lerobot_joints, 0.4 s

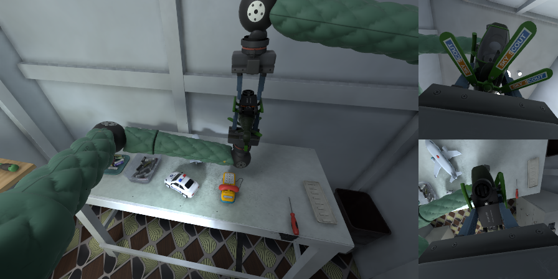R joints 107 32 -86 112 107 -99 -99, 653 -27 462, 0 -5 -100, 0 -100 5, 48. L joints 72 26 -100 106 -111 -102 96, 651 -29 398, 0 1 100, -1 100 -1, 57. Torso joints 670. Base. Head 9 39. Camera 150 13 689, 76 13 -64, 16 -99 0
{"right_j1.pos": 106.5, "right_j2.pos": 32.3, "right_j3.pos": -85.9, "right_j4.pos": 111.8, "right_j5.pos": 106.9, "right_j6.pos": -99.3, "right_j7.pos": -99.0, "right_grip.pos": 44, "left_j1.pos": 72.5, "left_j2.pos": 26.1, "left_j3.pos": -99.6, "left_j4.pos": 105.5, "left_j5.pos": -110.9, "left_j6.pos": -102.3, "left_j7.pos": 96.5, "left_grip.pos": 52, "t1.pos": 670.1, "forward.pos": 0.0, "left.pos": 0.0, "turn_left.pos": 0.0, "pan.pos": 9.4, "tilt.pos": 39.0}

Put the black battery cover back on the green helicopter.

{"right_j1.pos": 106.2, "right_j2.pos": 32.4, "right_j3.pos": -85.9, "right_j4.pos": 111.8, "right_j5.pos": 106.7, "right_j6.pos": -99.0, "right_j7.pos": -99.3, "right_grip.pos": 57, "left_j1.pos": 72.5, "left_j2.pos": 26.1, "left_j3.pos": -99.6, "left_j4.pos": 105.6, "left_j5.pos": -110.8, "left_j6.pos": -102.3, "left_j7.pos": 96.4, "left_grip.pos": 43, "t1.pos": 670.1, "forward.pos": 0.0, "left.pos": 0.0, "turn_left.pos": 0.0, "pan.pos": 9.4, "tilt.pos": 39.0}
